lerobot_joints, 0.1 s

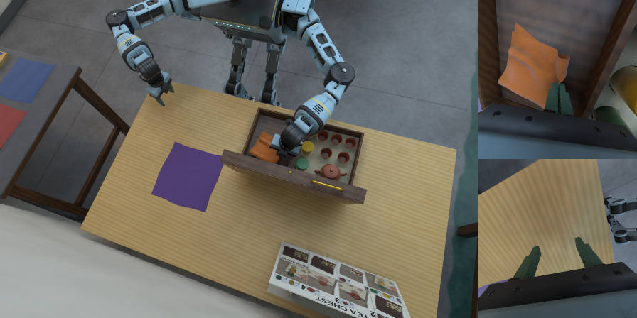R joints 129 47 -90 105 95 -93 -22, 515 -231 81, -1 0 -100, -99 17 1, 68. L joints 114 48 -76 74 94 -89 24, 611 336 32, 0 -22 -97, 1 97 -22, 2. Torso joints 313. Base. Camera 1070 459 1222, -30 -22 -93, -33 94 -11
{"right_j1.pos": 128.6, "right_j2.pos": 47.0, "right_j3.pos": -89.8, "right_j4.pos": 104.5, "right_j5.pos": 95.1, "right_j6.pos": -93.1, "right_j7.pos": -22.4, "right_grip.pos": 62, "left_j1.pos": 113.6, "left_j2.pos": 48.5, "left_j3.pos": -75.8, "left_j4.pos": 74.1, "left_j5.pos": 93.6, "left_j6.pos": -89.3, "left_j7.pos": 24.4, "left_grip.pos": 2, "t1.pos": 313.1, "forward.pos": 0.0, "left.pos": 0.0, "turn_left.pos": 0.0}

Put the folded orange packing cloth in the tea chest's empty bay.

{"right_j1.pos": 128.6, "right_j2.pos": 47.0, "right_j3.pos": -89.8, "right_j4.pos": 104.5, "right_j5.pos": 95.1, "right_j6.pos": -93.1, "right_j7.pos": -22.4, "right_grip.pos": 62, "left_j1.pos": 113.5, "left_j2.pos": 48.8, "left_j3.pos": -75.9, "left_j4.pos": 74.4, "left_j5.pos": 93.2, "left_j6.pos": -89.0, "left_j7.pos": 24.7, "left_grip.pos": 1, "t1.pos": 313.1, "forward.pos": 0.0, "left.pos": 0.0, "turn_left.pos": 0.0}
